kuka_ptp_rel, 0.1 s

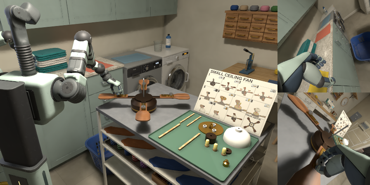R joints 139 -6 15 107 48 -26 71, 489 -257 118, 1 -1 -100, 17 -99 1, 20, tips 12 23 104, 18 56 105, 3 56 105, -11 51 102. L joints 170 62 44 123 79 -9 -28, 426 332 282, 0 0 -100, -99 -17 0, 48, tips 13 -9 104, 17 -70 106, 4 -70 105, -10 -71 103. Torso joints 726. Base. Camera -704 -768 712, 87 26 -42, 28 -96 -1

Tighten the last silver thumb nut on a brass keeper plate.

R: PTP_REL {A1 -0.06, A2 -0.03, A3 -0.04, A4 -0.10, A5 -0.02, A6 -0.04, A7 -0.04}
R: GRIP(19.6)
R: SET_thumb({thumb_x -0.8, thumb_y -2.6, thumb_z 0.1})
R: SET_index({index_x 0.0, index_y 1.3, index_z -0.4})
R: SET_middle({middle_x 0.0, middle_y 1.4, middle_z 0.0})
R: SET_ring({ring_x 0.0, ring_y 1.2, ring_z 0.0})
L: PTP_REL {A1 -0.08, A2 -0.04, A3 -0.02, A4 -0.08, A5 -0.06, A6 0.02, A7 -0.03}
L: GRIP(48.2)
